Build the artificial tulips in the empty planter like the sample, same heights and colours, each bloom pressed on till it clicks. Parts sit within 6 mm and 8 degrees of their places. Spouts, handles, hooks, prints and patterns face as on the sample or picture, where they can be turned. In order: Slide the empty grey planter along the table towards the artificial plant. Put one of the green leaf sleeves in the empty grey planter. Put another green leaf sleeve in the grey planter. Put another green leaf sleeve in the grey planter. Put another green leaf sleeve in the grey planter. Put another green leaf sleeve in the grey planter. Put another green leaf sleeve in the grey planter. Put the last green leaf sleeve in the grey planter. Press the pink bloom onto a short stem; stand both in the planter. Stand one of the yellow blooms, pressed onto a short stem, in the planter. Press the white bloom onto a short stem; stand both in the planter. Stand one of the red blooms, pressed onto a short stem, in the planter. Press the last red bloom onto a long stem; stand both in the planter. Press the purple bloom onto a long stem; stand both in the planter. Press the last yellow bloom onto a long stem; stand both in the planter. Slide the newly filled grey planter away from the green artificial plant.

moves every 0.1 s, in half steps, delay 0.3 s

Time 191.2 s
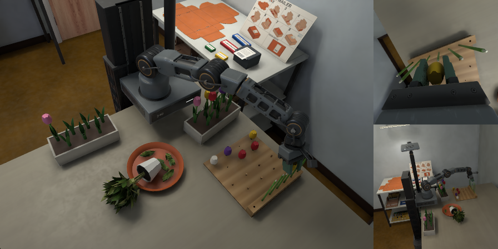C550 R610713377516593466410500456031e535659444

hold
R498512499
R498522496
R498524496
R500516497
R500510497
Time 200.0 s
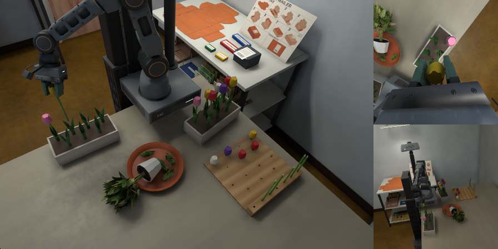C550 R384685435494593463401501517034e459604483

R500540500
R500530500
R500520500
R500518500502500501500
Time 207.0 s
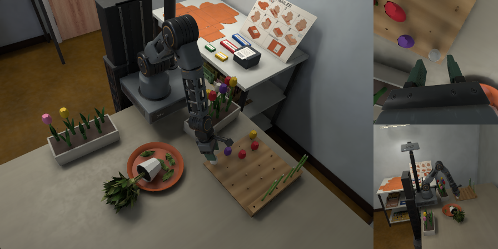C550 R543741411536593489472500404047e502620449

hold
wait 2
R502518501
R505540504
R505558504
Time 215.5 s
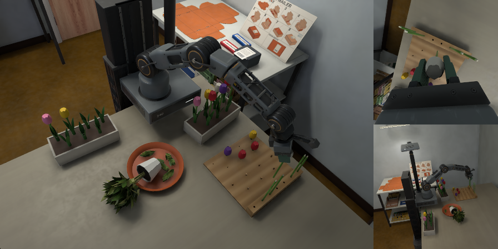C550 R601703386536592487466500406034e522636447

R391484517502512501500
R391484520500512503500
R390484521500512503500
R391484522502510501500
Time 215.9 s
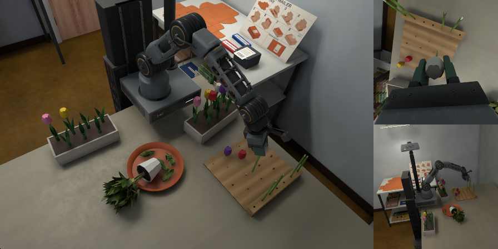C550 R580699389535592485459500409034e507619454

R390484524502510501500
R391484522502512501500
R391484525502512501500
R393486527502512501500
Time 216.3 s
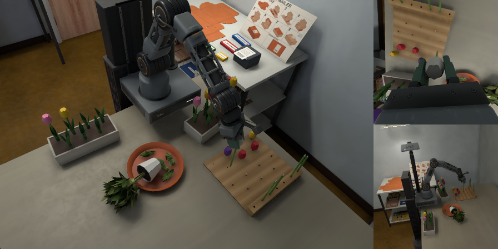C550 R555695394533592481451500413034e493610463

R393486527502512501500
R393486527502512501500
R391486528502512501500
R393486529502512501500
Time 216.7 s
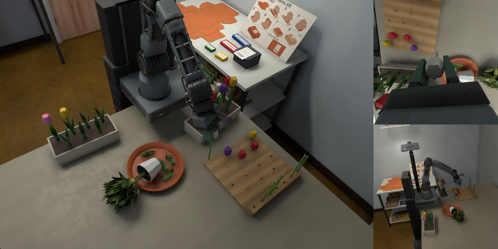C550 R535692398532592479444500417034e481604475

R393486529502512501500
R392488531500510503500
R392488531500510503500
R393486532502512501500
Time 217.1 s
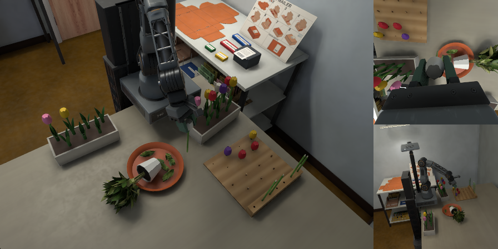C550 R509689405530592476436501423034e474603489

R393486532502512501500
R393488532502512501500
R392488534500512500500
R393488535502512501500
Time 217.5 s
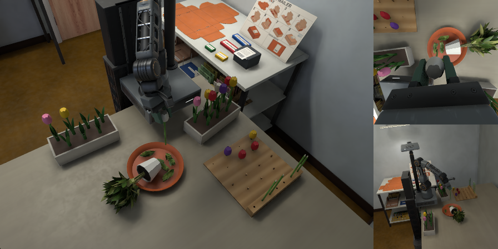C550 R487686412527593474430500428034e474604502

R393488535502512501500
R393488535502512501500
R391488538502512501500
R392490539502510501500
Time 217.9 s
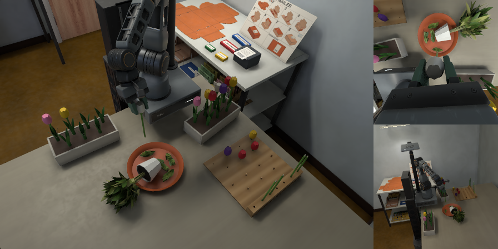C550 R465684420525593472424500435034e481605507

R392490539500510500500
R392490539500512500500
R392490539502512501500
R393492542502512501500
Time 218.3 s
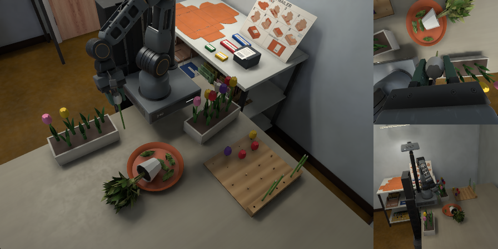C550 R445682427522593470420500440034e485605501

R393494542502512501500
R395498542500512500500
R403500543500510500500
R420504534502508501500
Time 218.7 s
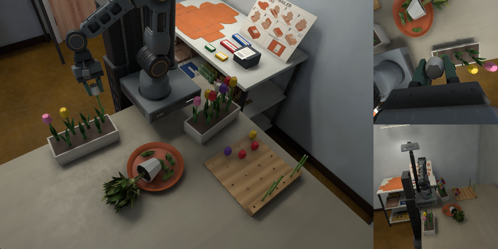C550 R421680437520593468414500448034e480603492

R444508526503506500500
R471508512
R489504504
R497500500
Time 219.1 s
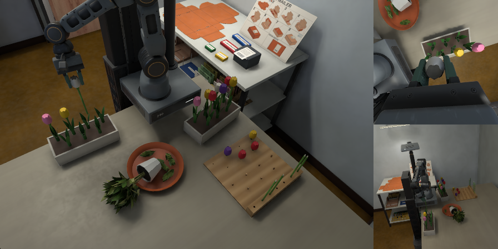C550 R402679445517593467411500455034e468603487

hold
hold
hold
hold
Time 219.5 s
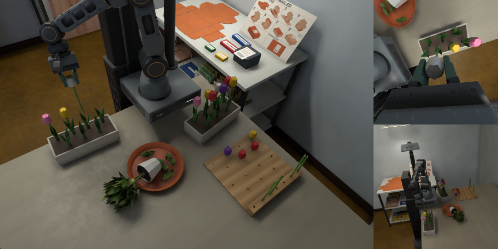C550 R398680447517593467410501456034e465603486

R500520500
R500542500
R501560498
R501564498
R502558501
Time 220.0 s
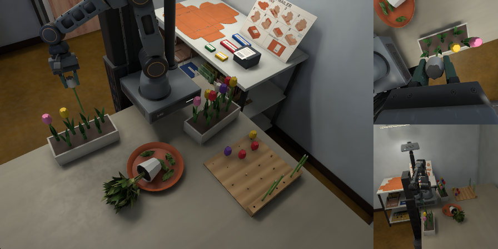C550 R398683447517593467410501456034e464603486

R502548501
R500534500
R500524500
R500512500
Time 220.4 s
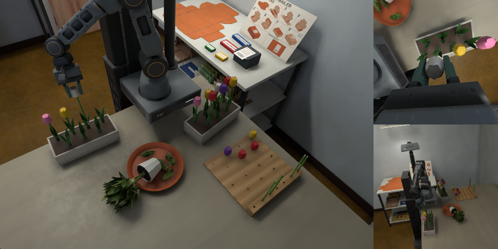C550 R398694447517593467410501456034e459604484

hold
R500500500
hold
R500502500
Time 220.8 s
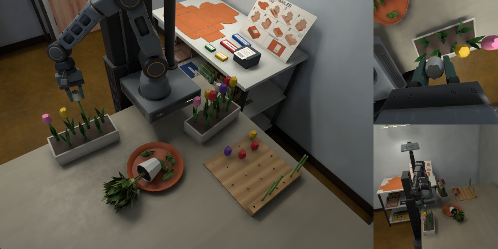C550 R398700447517593467410501456034e456605484

R500512500
R499522502
R500524503
R500522503
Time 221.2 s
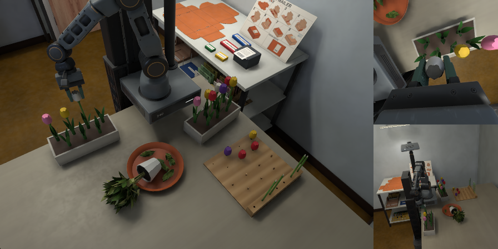C550 R398700447517593467410501456034e456605483

R500518500
R500516500
R500510500
hold
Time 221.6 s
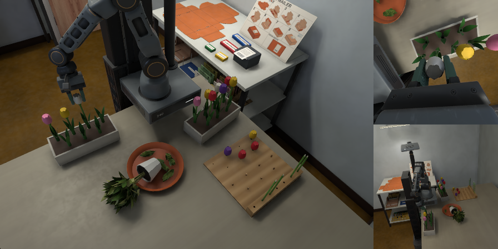C550 R398705447517593467410501456034e453606483

hold
R500516500
R501530498
R503538500
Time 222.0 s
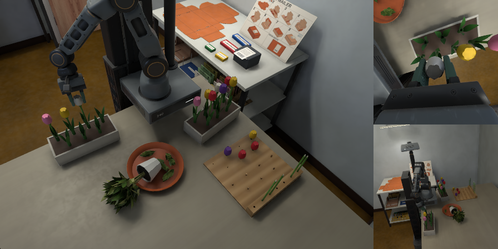C550 R398707447517593467410500456034e452606482

R503534500
R502526501
R500518500503500500513
R500510500
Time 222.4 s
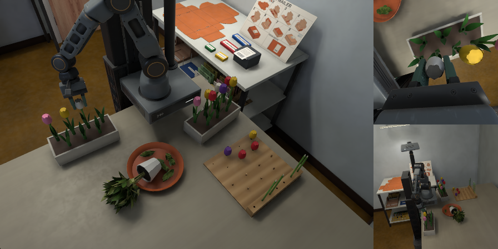C550 R398712447517593467410500456034e449607481

hold
hold
hold
hold
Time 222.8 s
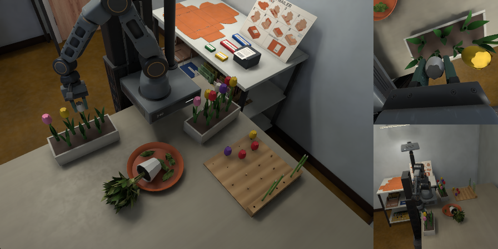C550 R398716447516593467410500456034e446608480

hold
hold
hold
hold
R500480500
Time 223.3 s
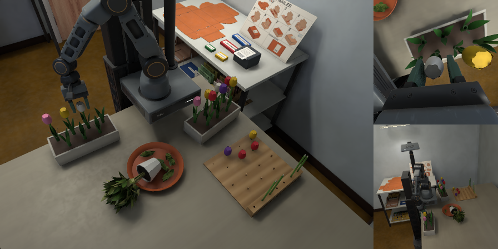C550 R398716447516593468410500456046e446609480

R500458500
R502440501
R503436500
R512442492498496499500
R527456484498490499500
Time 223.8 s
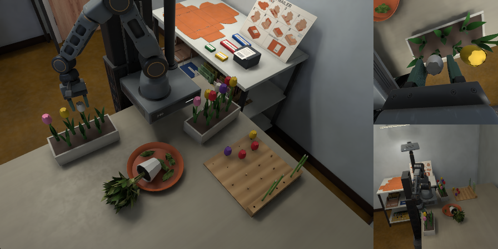C550 R398712447517593468410501456047e449607481

R554472470498482499500
R580484456498476499500
R598496450498472499500
R603502451497470497500
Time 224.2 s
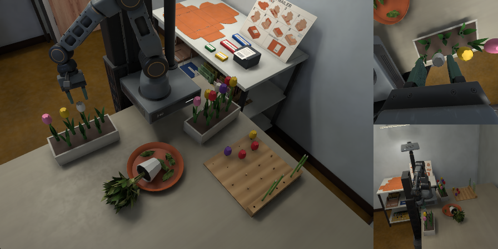C550 R401701446518593468412500453047e457605483

R606506454497470497500
R606510454497472497500
R609514456497472497500
R608514461497470497500
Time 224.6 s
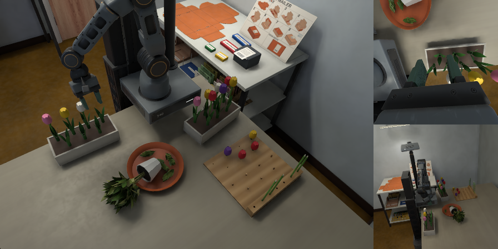C550 R420699436524593471422500437047e467603485

R606516462498470499500
R608518463500470497500
R609520465498470496500
R611520469498472496500
